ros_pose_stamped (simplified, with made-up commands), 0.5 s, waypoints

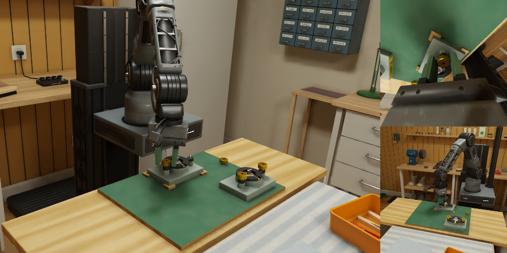R 416 -226 73, -1 -1 -100, -78 -62 1, 30. Base. Camera 1051 -854 482, -63 70 -33, 73 68 6
pose: {position: {x: 0.4163, y: -0.2260, z: 0.0732}, orientation: {x: 0.901, y: -0.433, z: -0.001, w: 0.005}}
gripper: {position: 0.0301}
base: {forward: 0.0000, left: 0.0000, turn_left: 0.000}

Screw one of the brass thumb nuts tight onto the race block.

pose: {position: {x: 0.4156, y: -0.2262, z: 0.0743}, orientation: {x: 0.924, y: -0.381, z: -0.001, w: 0.005}}
gripper: {position: 0.0191}
